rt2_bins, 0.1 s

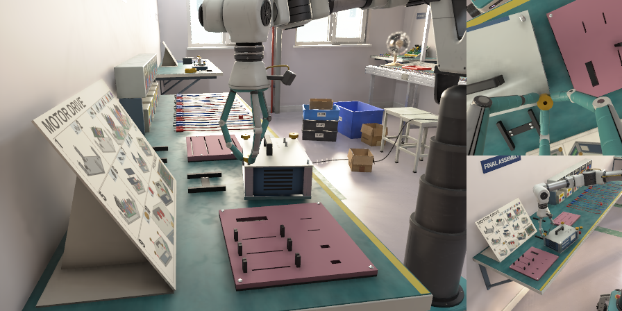R 628 46 103, 0 0 -100, 88 48 0, 19, tips 0 -15 198, 15 9 199, -13 9 199. Base. Camera 876 765 361, -27 -91 -32, -96 29 -1

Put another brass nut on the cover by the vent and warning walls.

0 128 128 128 128 128 128 249 128 128 128 128 128 128 128 128 128 128 128 128
